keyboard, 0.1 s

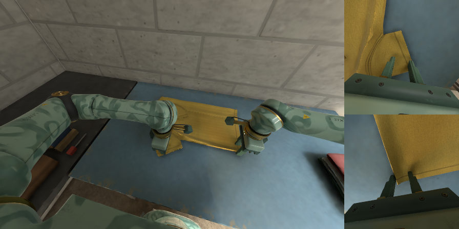R 275 465 220, -1 100 0, 25 0 97, 34. L -31 465 225, 0 100 1, -24 1 -97, 36. Base. Camera 1299, 0 76 66, 100 0 0

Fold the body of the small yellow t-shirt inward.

R> f2 L> x3
